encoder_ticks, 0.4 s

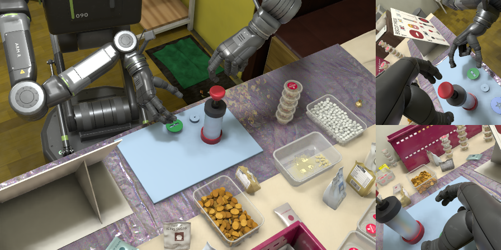R joints 74 4 -89 119 -1 -99 149, 441 155 108, 41 73 -54, 87 -49 0, 77, tips 15 1 124, 24 93 126, 6 93 125, -10 40 66, -22 39 60. L joints 134 64 -106 93 134 -79 -52, 480 282 252, -1 -1 -100, -16 99 -1, 63, tips 15 -8 124, 24 -85 125, 6 -86 125, -10 -40 62, -21 -39 57. Torso joints 152. Base. Camera 1321 -131 1139, -60 23 -77, 29 96 6
2887,2092,1041,3407,2034,925,3738,77,15,1,124,24,93,126,6,93,125,-10,40,66,-22,39,60,3578,2777,840,3102,3572,1144,1460,63,15,-8,124,24,-85,125,6,-86,125,-10,-40,62,-21,-39,57,152,0,0,2048

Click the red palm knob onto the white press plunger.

2887,2093,1041,3407,2035,926,3738,77,15,1,124,24,93,126,7,93,125,-10,40,66,-21,39,60,3598,2854,865,3102,3564,1057,1435,63,15,-8,124,24,-85,125,6,-85,125,-10,-40,65,-21,-39,59,152,0,0,2048
